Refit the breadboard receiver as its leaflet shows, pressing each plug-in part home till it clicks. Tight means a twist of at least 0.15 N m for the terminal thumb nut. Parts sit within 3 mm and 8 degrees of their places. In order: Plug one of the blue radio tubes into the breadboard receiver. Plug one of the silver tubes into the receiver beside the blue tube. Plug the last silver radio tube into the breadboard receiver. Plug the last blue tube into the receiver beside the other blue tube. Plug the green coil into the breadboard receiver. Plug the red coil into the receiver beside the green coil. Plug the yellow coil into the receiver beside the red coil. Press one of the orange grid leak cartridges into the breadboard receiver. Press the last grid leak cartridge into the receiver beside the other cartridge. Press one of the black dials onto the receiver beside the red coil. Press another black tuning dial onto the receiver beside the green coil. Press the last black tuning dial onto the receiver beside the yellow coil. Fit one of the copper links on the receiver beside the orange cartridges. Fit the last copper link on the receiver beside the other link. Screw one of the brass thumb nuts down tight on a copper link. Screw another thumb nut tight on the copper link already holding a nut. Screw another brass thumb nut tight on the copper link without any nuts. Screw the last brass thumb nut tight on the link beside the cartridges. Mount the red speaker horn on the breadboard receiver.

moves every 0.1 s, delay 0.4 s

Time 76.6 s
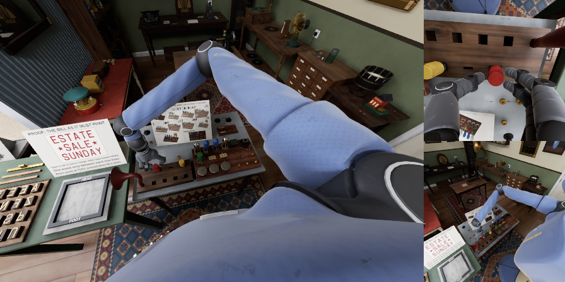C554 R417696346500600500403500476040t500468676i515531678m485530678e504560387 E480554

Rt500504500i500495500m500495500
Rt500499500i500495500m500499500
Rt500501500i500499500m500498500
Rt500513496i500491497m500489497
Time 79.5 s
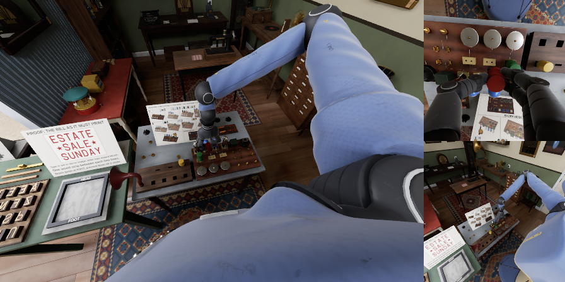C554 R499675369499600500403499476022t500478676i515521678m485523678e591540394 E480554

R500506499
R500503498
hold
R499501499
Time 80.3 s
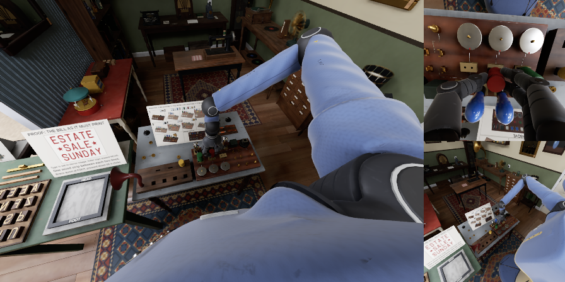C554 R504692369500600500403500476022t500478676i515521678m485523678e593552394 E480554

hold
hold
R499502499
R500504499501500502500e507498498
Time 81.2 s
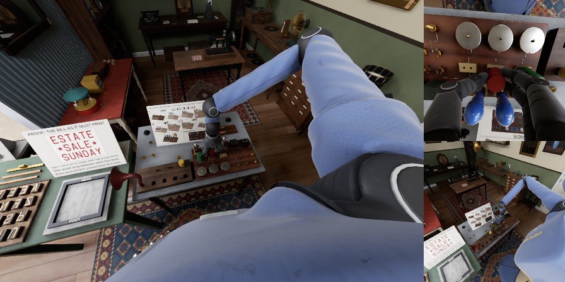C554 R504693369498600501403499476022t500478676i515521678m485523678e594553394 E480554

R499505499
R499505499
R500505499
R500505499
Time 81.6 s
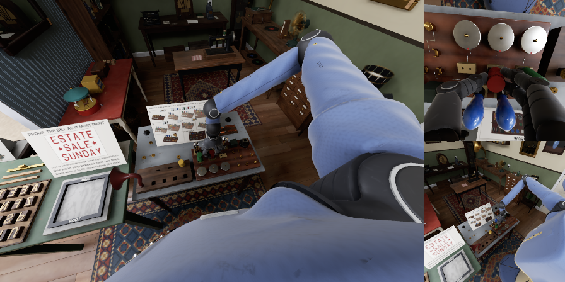C554 R504696369498600501403498476022t500478676i515521678m485523678e594554394 E480554

R500505499
R500507499
R500509499
R500510499
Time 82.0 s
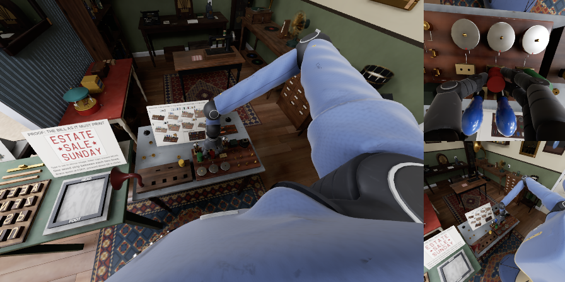C554 R504698369498600501403498476022t500478676i515521677m485523678e594556394 E480554

R499500499500500500500
hold
hold
R500500500
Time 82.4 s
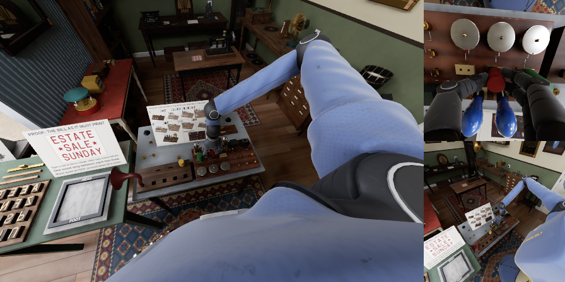C554 R503698370498600501403498476022t500478675i515521677m485522678e594556394 E480554

hold
hold
Rt500528488i500478492m500476491
R499499500t500512496i500491497m500490497
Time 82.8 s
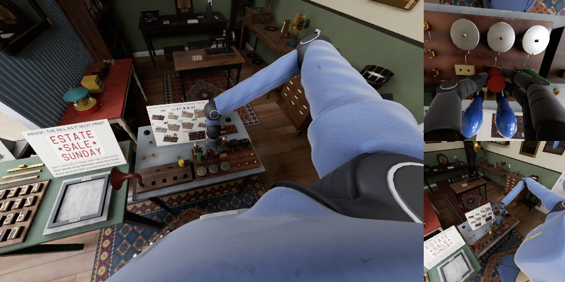C554 R503698369497600501403498476022t500478675i515521677m485522678e595556393 E480554

Rt500499500i500501500m500501500
R500496500t500498500i500502500m500502500
R500486500t500497500i500503500m500503500
R499475499t500497499i500503499m500503499
R497469498t500490500i500510499m500510499
R492470498t500490501i500511500e498477502
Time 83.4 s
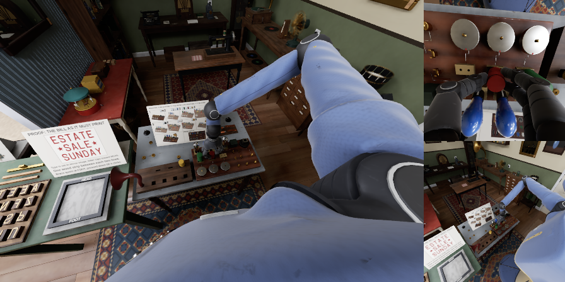C554 R504698369498600501403498476025t500476676i515523678m485524679e595556393 E480554

R476469495i500509500e478477507
R458470491e459480510
R443479484499500498500t500498500i500501500e441488513
R436490480e430496511
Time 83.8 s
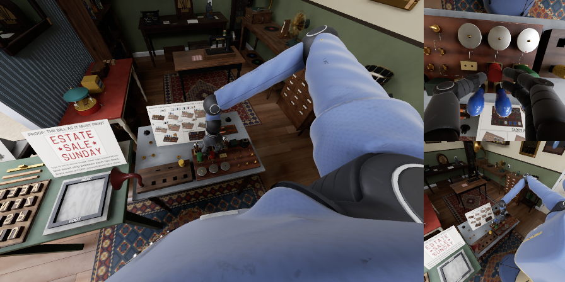C554 R503687369497600501403498476038t500470676i515529677m485530678e596551393 E480554

R433501479e427503508
R438508480500500499500
R446511484
R457521486
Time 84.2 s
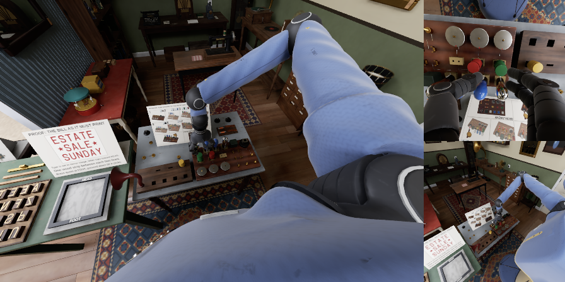C554 R484678364499600500403499476049t500464677i515536678m485535678e580545397 E480554

R474525492e472518498
R488527496
R497522498
R499513500500499500500
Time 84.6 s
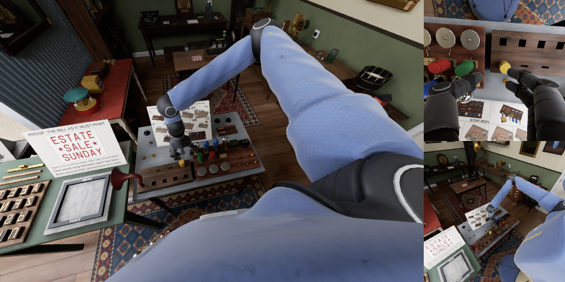C554 R461681357500600500403500476050t500463677i515536678m485536678e550548399 E480554

R500508499
R500504499
R500502499
hold
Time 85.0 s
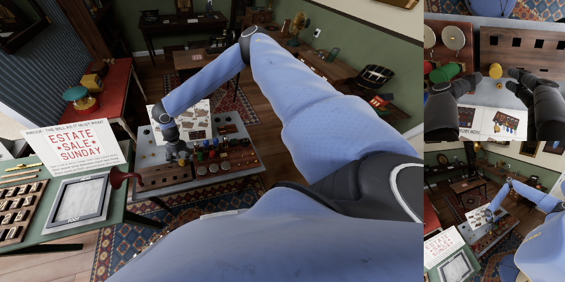C554 R456688355500600500403500476050t500463677i515536678m485536678e541553398 E480554

hold
R500511499t500504500i500497500m500496500
R500521499t500505500i500496500
R499525499m500496500
R499522499t500505500i500496500m500496500
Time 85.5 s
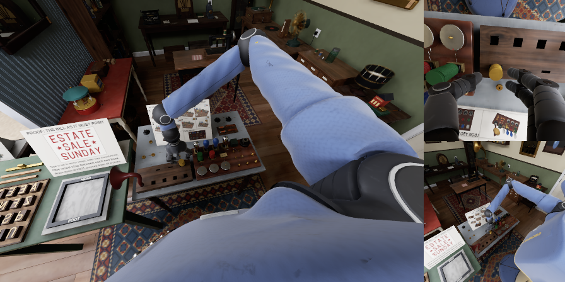C554 R456690356500600500403500475050t500463677i515536678m485536678e541554398 E480554

R500516499t500505500i500496500m500496500
R500510498t500505500m500496500
R499505499t500505500i500496500m500496500
Rt500505500i500496500m500496500
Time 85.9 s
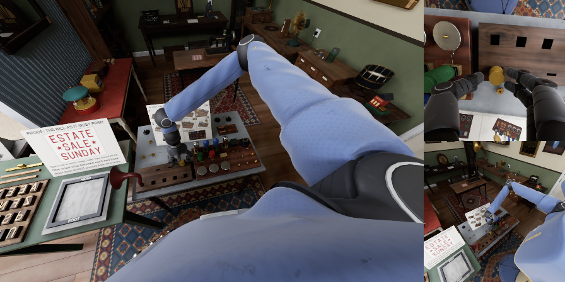C554 R456696356500600500403500475043t500467676i515532678m485532678e540560397 E480554

Rt500505500m500496500
Rt500505500i500496500m500496500
Rt500499500m500501500
Rt500499500i500500501
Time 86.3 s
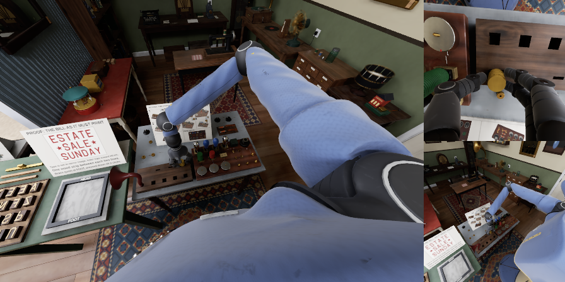C554 R456701356500600500403500475033t500473676i515528677m485528678e540563397 E480554

Rt500513495i500492497m500491497
Rt500526489i500483494m500481494
R500499498t500522491i500484495m500483495
R500488498t500517493i500487495m500485495
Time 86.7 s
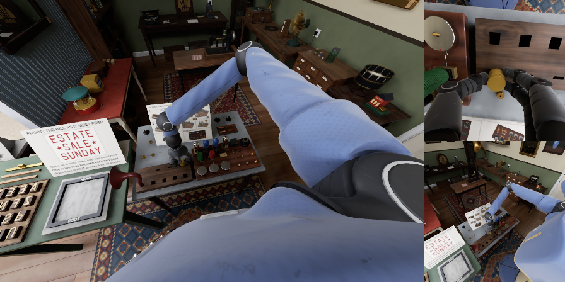C554 R455701356500600500403500475027t500476677i515525678m485526678e540563397 E480554

R502476499t500520491i500484494m500482494
R510462501t500522491i500482494m500481494
R521453503500501500500t500524489i500481493m500479493e528463504
R532451506t500526488i500480492m500478492e540459504
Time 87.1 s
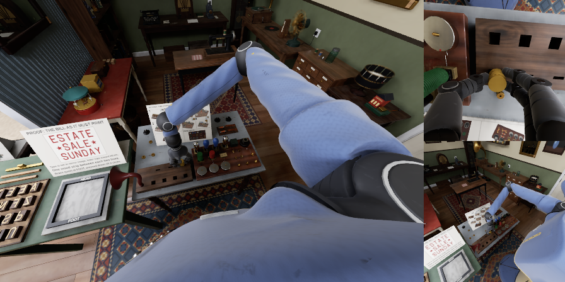C554 R456701356500600500403500475023t500479676i515524677m485525677e540563397 E480554

R541456510t500529486i500477491m500475491e550464501
R549464513t500531485i500475491m500474490e559470498
R554472516e567474495
R557483518e569483491
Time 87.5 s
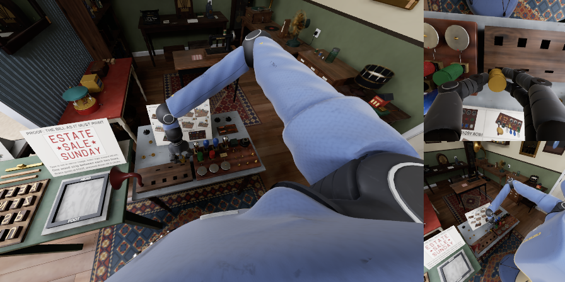C554 R460687356500600500403500476023t500479676i515524677m485525677e547553398 E480554

R560493518i500476490e570492487
R561504515e570501484
R559511515e566502482
R556521511
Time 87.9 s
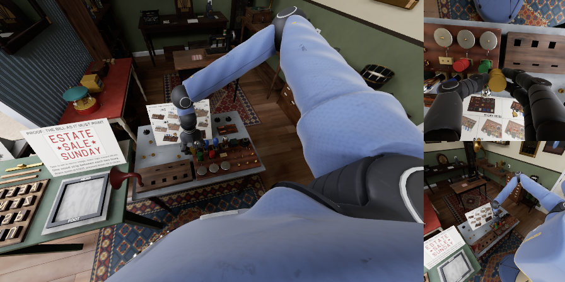C554 R480671362499600500403499476022t500480676i515524677m485525677e571540398 E480554

R550528509
R539533505
R526534503
R513532501e511516496
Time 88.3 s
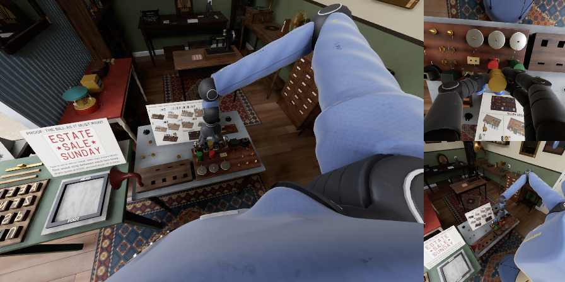C554 R505671370499600500403499476022t500480676i515523677m485525677e599539392 E480554

R505527499e503513499
R500518499e499508500
R499512499
R499506499
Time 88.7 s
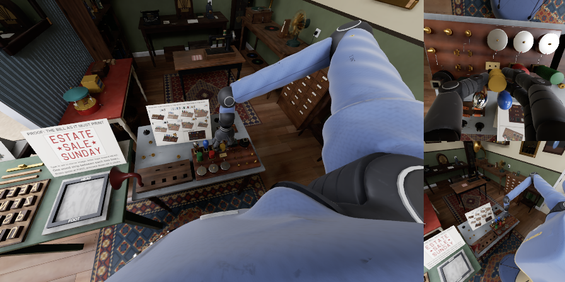C554 R521684374500600500403500476022t500480676i515523677m485525677e615547386 E480554

R500503498
hold
hold
R499501499
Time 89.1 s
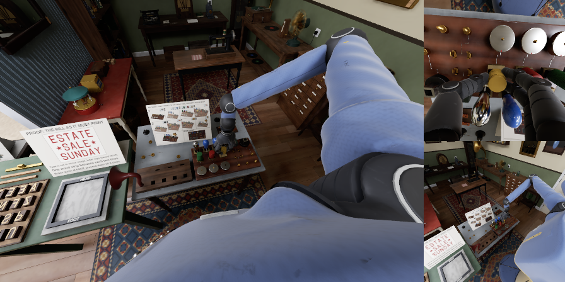C554 R523692374500600500403500476022t500480676i515523677m485525677e615551386 E480554

hold
hold
hold
R500501499501500501500t500530485m500473489
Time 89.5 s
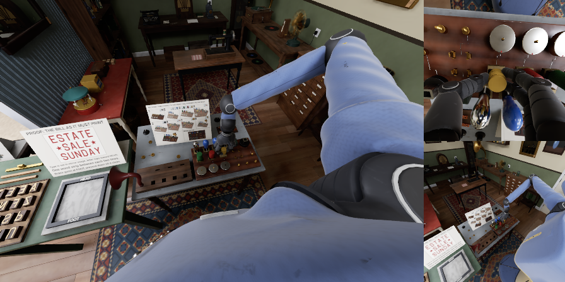C554 R523693374500600500403500476022t500480676i515523677m485525677e614551386 E480554

R500503499502499502500
R500505499503499503500
R500506499
R500506499
R499505499
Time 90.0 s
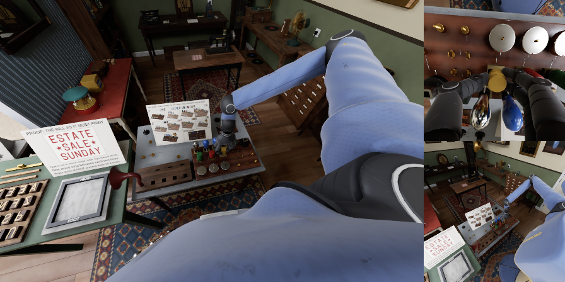C554 R523693374499600501403499476022t500480676i515523677m485524677e615552386 E480554

R499505499
R499505499
R500507498
R500509499
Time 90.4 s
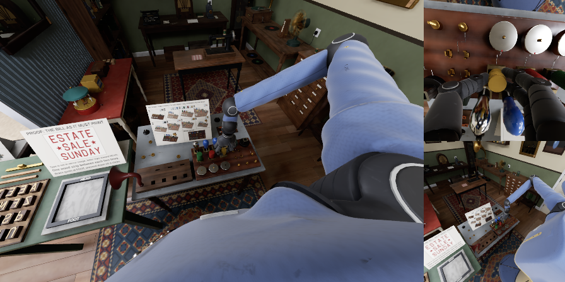C554 R523696374497600503403498475022t500480676i515523677m485524677e617554385 E480554

R499511499t500531484i500477491m500475491
R499500499500500500500
hold
hold
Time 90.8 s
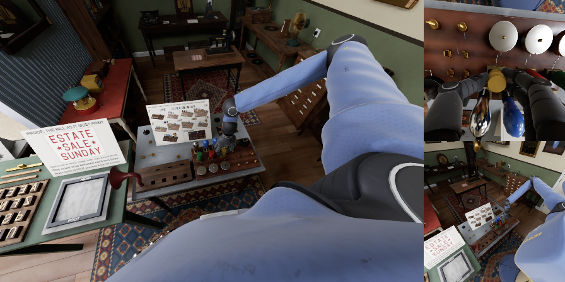C554 R523696375497600503403497475022t500479676i515523677m485524677e617554385 E480554

hold
hold
hold
R499496498
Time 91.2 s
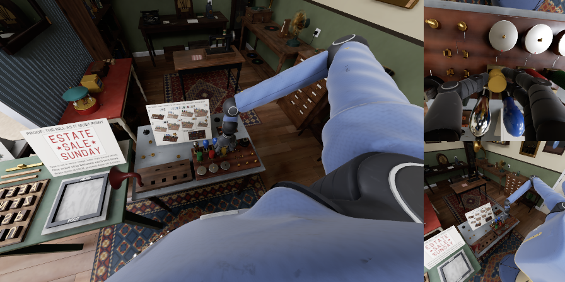C554 R523696374496600503403497475022t500479675i515523677m485524677e618554385 E480554

R499492498
hold
R500497499500500499500
hold
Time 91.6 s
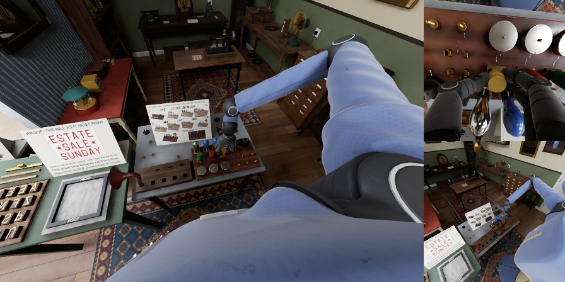C554 R523696374496600503403497475022t500479675i515523677m485524677e618555385 E480554

hold
R499501499
hold
hold
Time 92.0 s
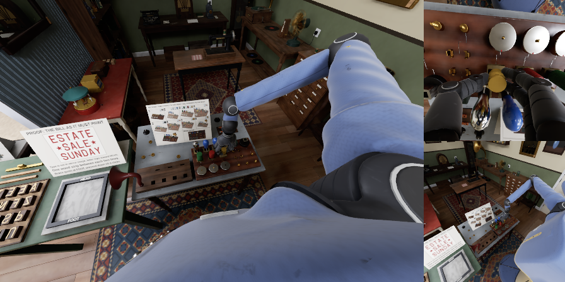C554 R523694374497600503403498475022t500479675i515523677m485524677e618553385 E480554

hold
R499501499
R499503499499500500500
R499505499
R500506499
R500506499
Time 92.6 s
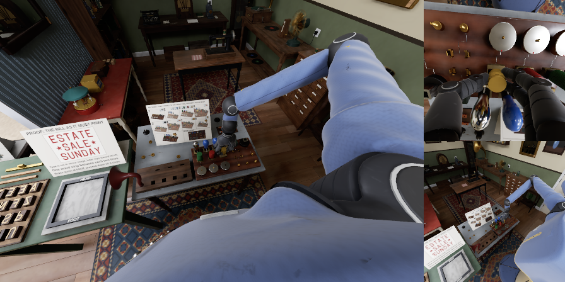C554 R523694374497600503403498475022t500479675i515523677m485524677e618553385 E480554

R500505499
R499505499
R499506499
R499506499
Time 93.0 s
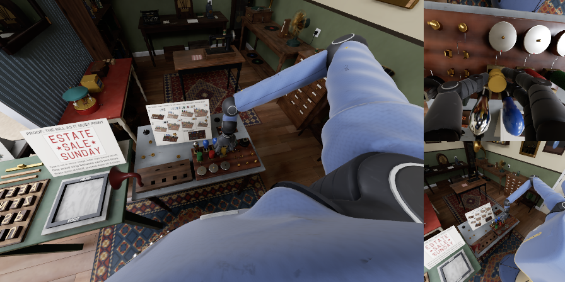C554 R523696374497600502403498475022t500479675i515523677m485524677e617554385 E480554

R500506499
R499506499
R499508499
R499509499
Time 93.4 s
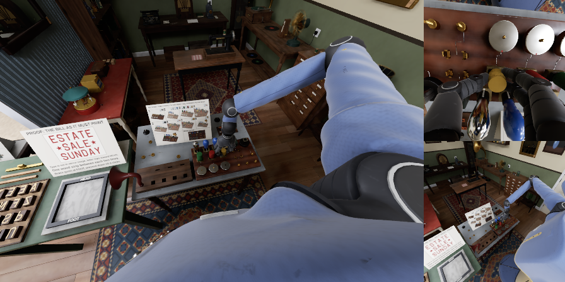C554 R523698374497600502403498475022t500479675i515523677m485524677e617556385 E480554

R499512499
R499500499
hold
hold
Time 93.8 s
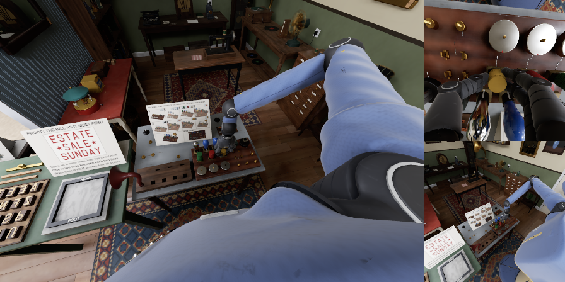C554 R523699375497600502403498475022t500480675i515523677m485524677e617557385 E480554

hold
hold
hold
R499500499t500516493i500488496m500487496
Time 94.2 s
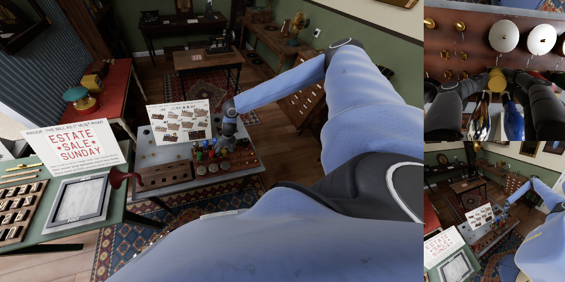C554 R523699374497600502403497475022t500480675i515523677m485524677e617557385 E480554

R499499499t500501500i500499500m500499500
Rt500499500i500501500m500501500
R499496499t500498500i500503500m500503500
R499487499t500497500i500504500m500503500
R499476499t500493500i500505500m500505500
R500468500500498500500t500492500i500505500m500503500e508478496
R500464502500495500500i500502500
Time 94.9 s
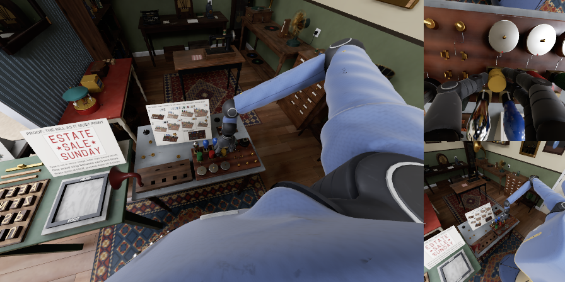C554 R523699374497600502403497475025t500477676i515524677m485526678e617557385 E480554

R498458512500489499500t500497501i500501501
R496456523500484499500
R494464540500479498500e498471500
R494478552500477498500e492476503
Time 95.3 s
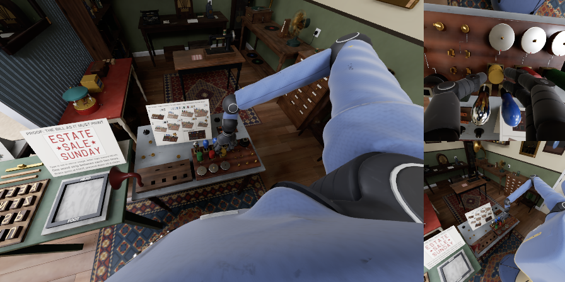C554 R523690374497600502404497474037t500471676i515530677m485530678e619552384 E480554

R493494560500475498500
R495508561500473498500
R498520559500473499500e479503510
R501528555501474499500
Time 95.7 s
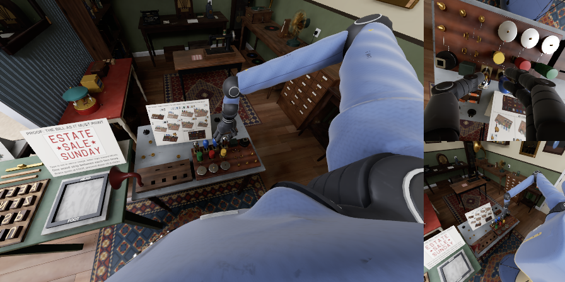C554 R522673384497600502411498453040t500468677i515531678m485530678e621540383 E480554

R504536549501475499500
R505541541501477499500
R504542530501482500500e481520508
R503540519502486500500e484519507
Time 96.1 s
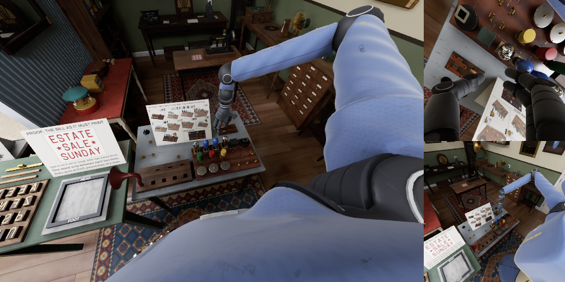C554 R520675410499600499436499423040t500468677i515531678m485530678e613538386 E480554

R502535508502491500500e492525503
R501529501502496500500e501529499
R501521498501499500500e501522499
R500513498e499513500
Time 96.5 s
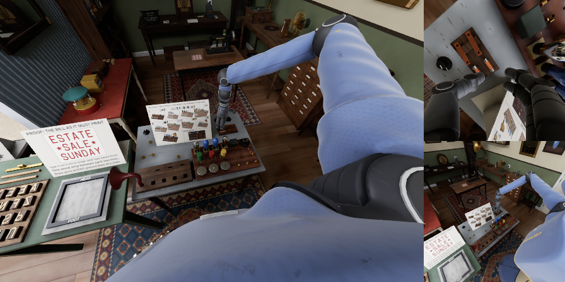C554 R521691428500600498464498407040t500468677i515531678m485530678e603544391 E480554

R499506499
R499503498501500500500
R499501499
hold
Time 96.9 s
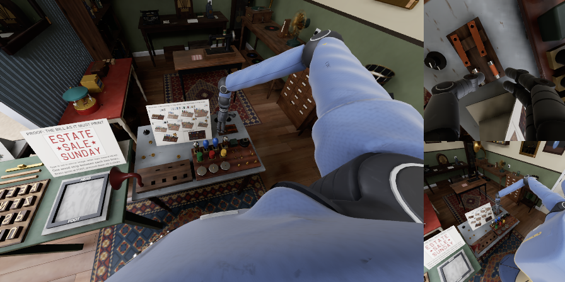C554 R522703430500600499472499404040t500468677i515531678m485530678e601554391 E480554

hold
hold
Rt500510500i500490500m500486500
Rm500477492
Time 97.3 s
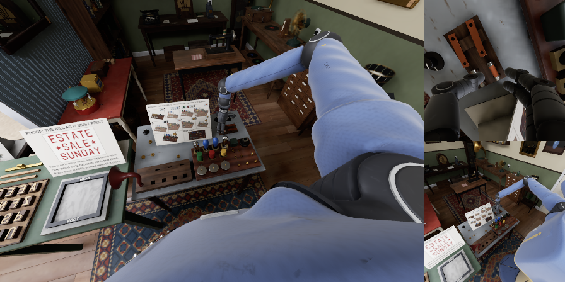C554 R522704431500600500472500404040t500468677i515531678m485530678e601555391 E480554

Rm500478492
Rm500478491
Rm500480490
Rm500484491
hold
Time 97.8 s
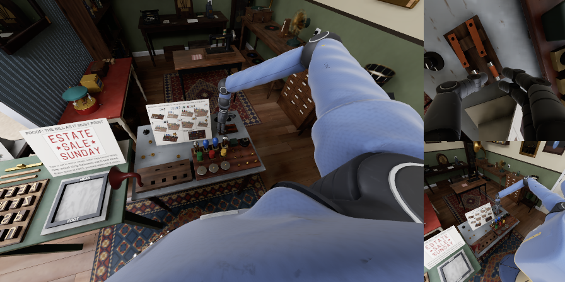C554 R522704431500600500472500404020t500476677i515523678m485515674e601555391 E480554

hold
hold
R499508499
R498515499
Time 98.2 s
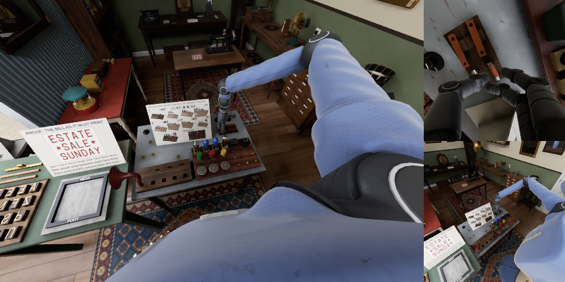C554 R522704431500600500472500404007t500478677i515521678m485493663e601555391 E480554

R498515498
R499510498
hold
R500501499
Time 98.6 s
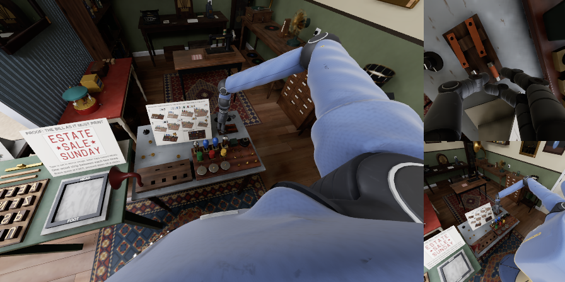C554 R522707431500600500472500404006t500478677i515521678m485491662e600555392 E480554

hold
hold
Rt500512499i500490500
Rt500521494i500478491
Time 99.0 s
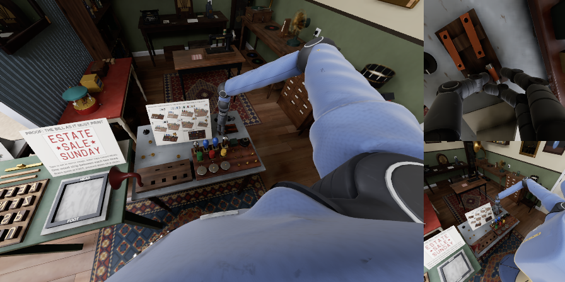C554 R522710430500600500472500404006t500478677i515521678m485491662e599558392 E480554

Ri500479491
Ri500485492
Rt500518491i500481489
Rt500521489i500479488
Rt500521490
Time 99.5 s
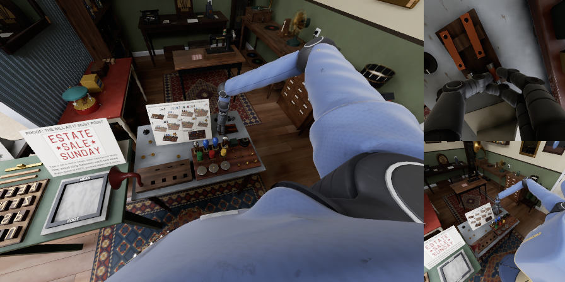C554 R522710431500600500472500404000t500485677i515509675m485494663e599558392 E480554

hold
hold
R499492498
R501484497
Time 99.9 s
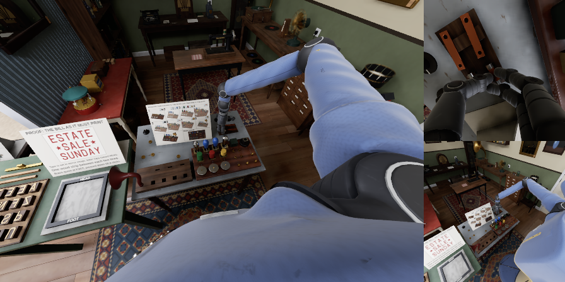C554 R522710431500600500472500404000t500487676i515508675m485494663e599559392 E480554

R509479491501501500500
R518477482
R528469472503501501500
R533460463506501502500e558475475
